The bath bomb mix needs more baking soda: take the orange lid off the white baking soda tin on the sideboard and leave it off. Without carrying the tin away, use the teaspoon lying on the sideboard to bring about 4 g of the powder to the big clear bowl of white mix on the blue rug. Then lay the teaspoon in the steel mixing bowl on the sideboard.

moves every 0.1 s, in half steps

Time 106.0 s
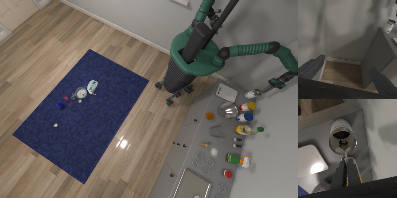C572 R794763357479591465584498446006e743678417 L710752543570553452443501418110e638645553

R503550510492500502500
R501550509492498502500
R501546509495498503500
R500540507497500502500
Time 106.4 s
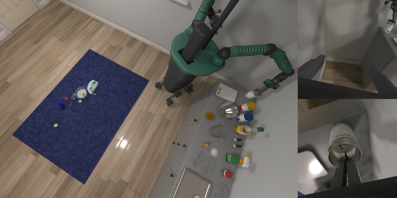C572 R795774358477589460584498446006e746686420 L710752543570553452443501418110e638645553

R500532504
R499524503
R498512501
hold
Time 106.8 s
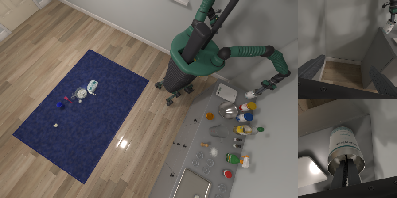C572 R795780359477589460584498446006e747690420 L710752543570553452443501418110e638645553

hold
hold
hold
hold
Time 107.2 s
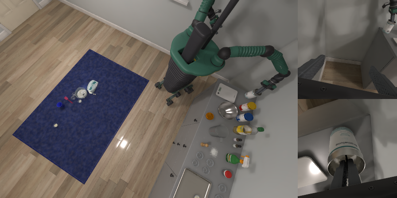C572 R795780359477589460584498446006e747690420 L710752543570553452443501418110e638645553

R496498500
R496500500
hold
R498500501
